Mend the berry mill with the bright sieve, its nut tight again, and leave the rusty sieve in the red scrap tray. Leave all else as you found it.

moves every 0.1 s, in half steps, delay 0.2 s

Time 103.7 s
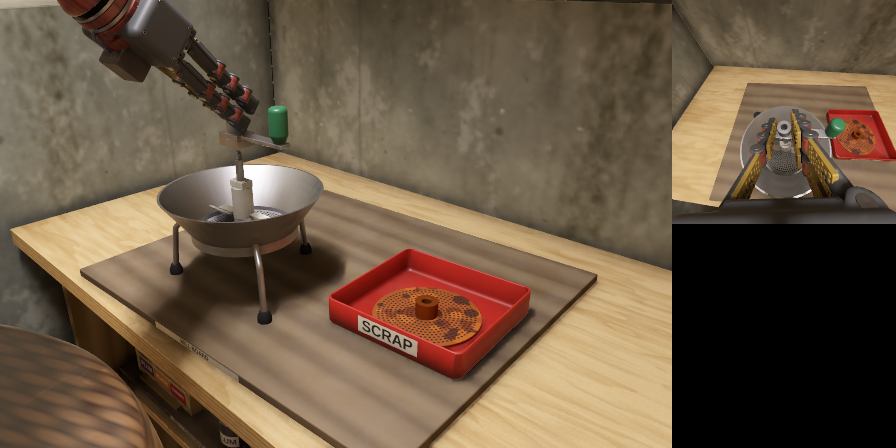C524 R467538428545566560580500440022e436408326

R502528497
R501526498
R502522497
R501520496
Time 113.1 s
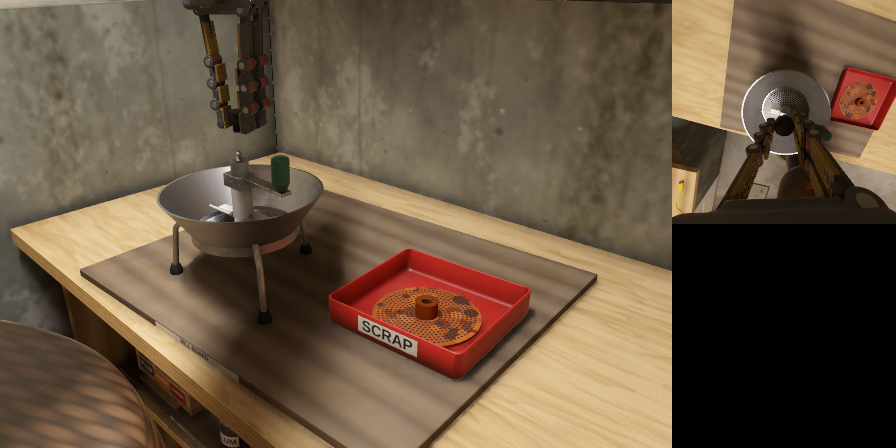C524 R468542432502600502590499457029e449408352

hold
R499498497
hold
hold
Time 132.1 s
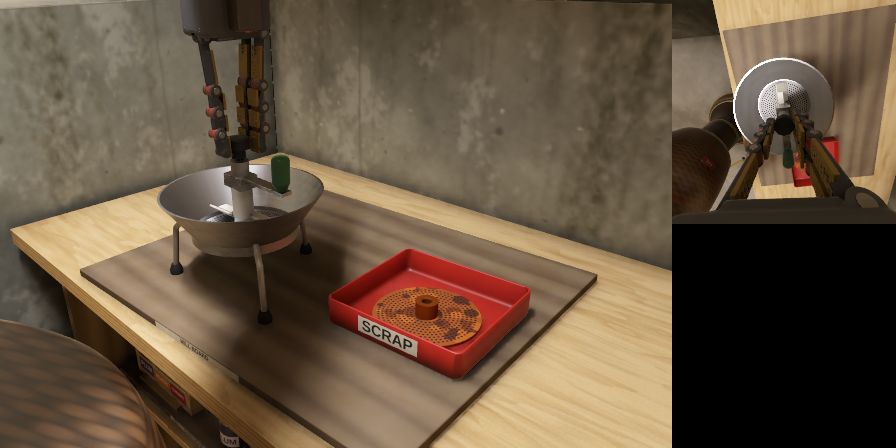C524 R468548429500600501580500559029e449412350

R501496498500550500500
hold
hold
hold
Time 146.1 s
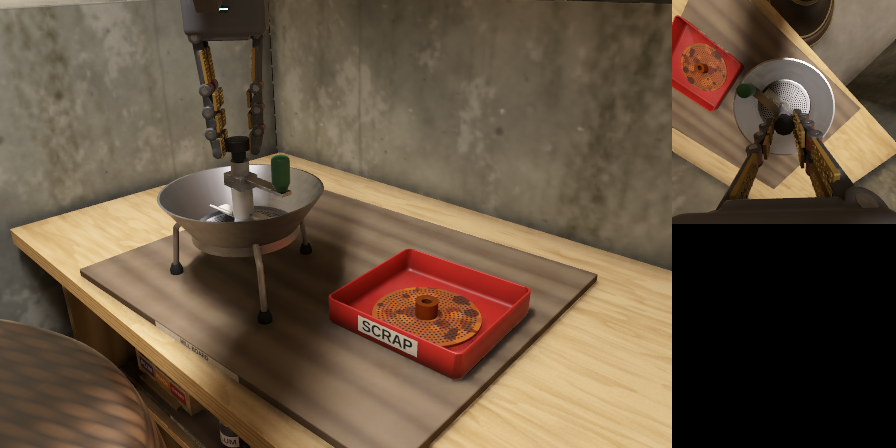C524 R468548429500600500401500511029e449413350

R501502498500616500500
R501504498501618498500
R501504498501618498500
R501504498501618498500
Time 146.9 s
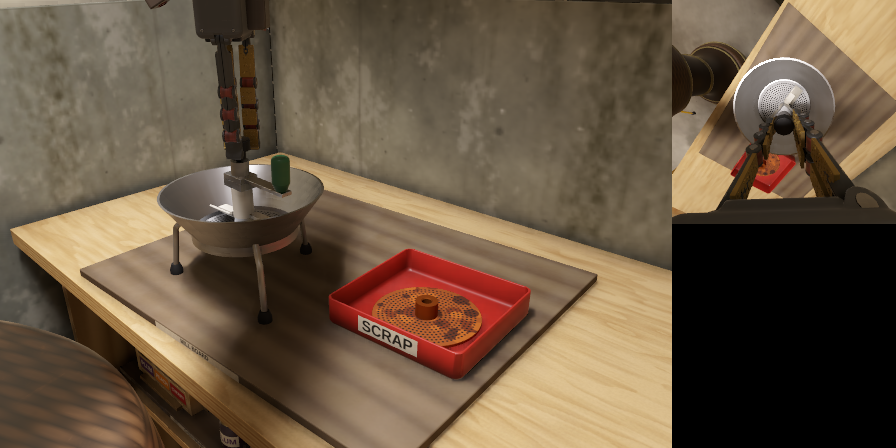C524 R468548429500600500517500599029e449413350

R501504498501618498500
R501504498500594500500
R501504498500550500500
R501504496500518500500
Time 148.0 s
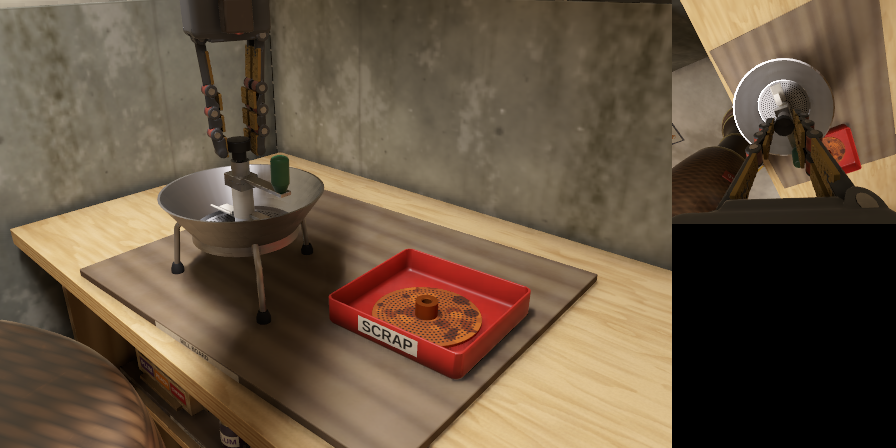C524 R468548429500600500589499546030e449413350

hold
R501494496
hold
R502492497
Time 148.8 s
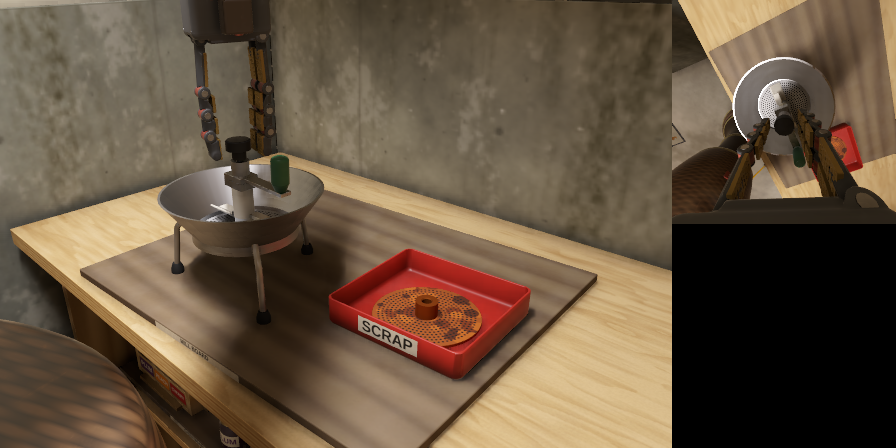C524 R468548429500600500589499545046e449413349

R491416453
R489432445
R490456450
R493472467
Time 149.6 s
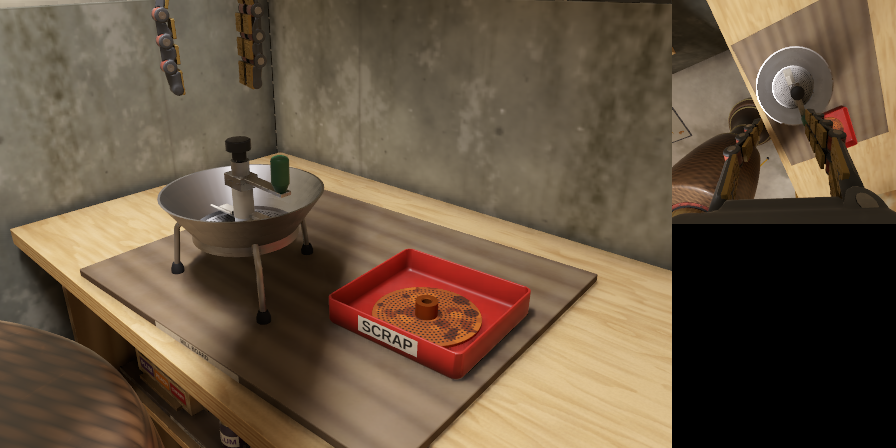C524 R465527417501600501589499545070e444403330

hold
hold
hold
hold
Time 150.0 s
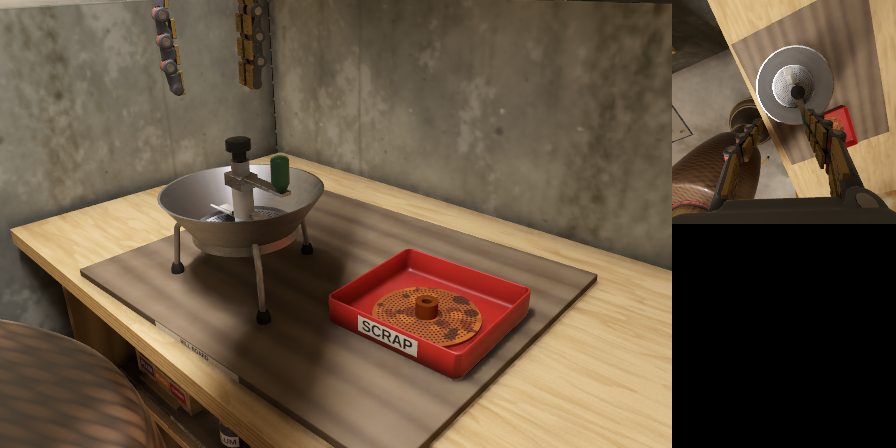C524 R465527417501600500589499545070e444403330

hold
hold
hold
hold
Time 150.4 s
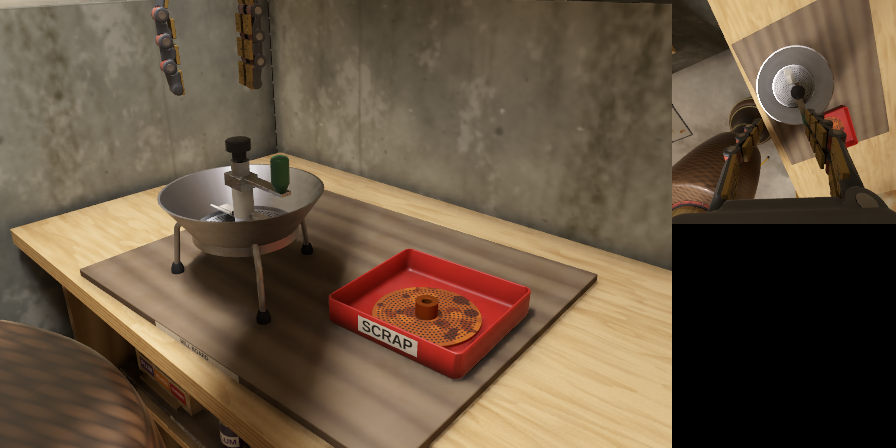C524 R465527417501600500589499545070e444403330

hold
hold
hold
hold
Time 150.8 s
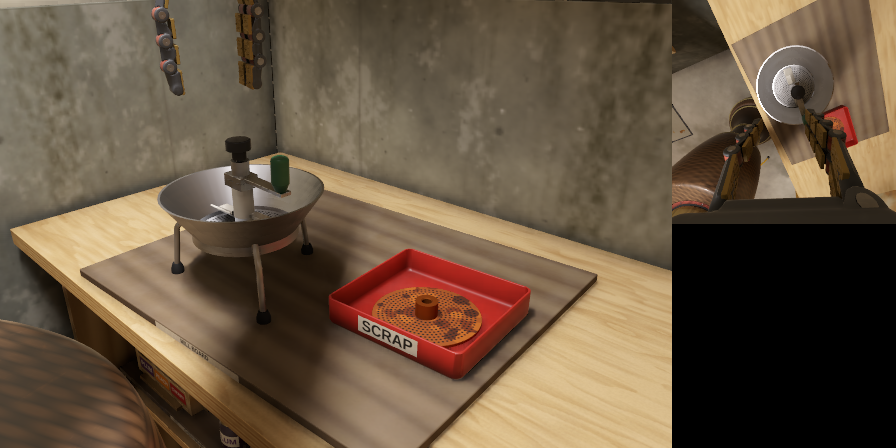C524 R465527417501600500589499545070e444403330

done
